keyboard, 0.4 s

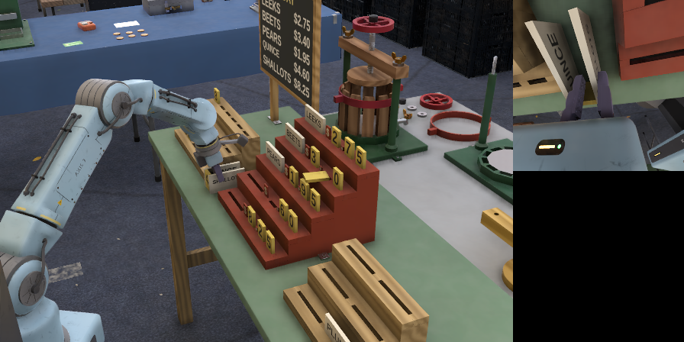R -124 843 1510, 24 97 9, 37 0 -93, 20. Base. Camera 893, -1 48 88, 100 3 0

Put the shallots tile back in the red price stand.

> x19
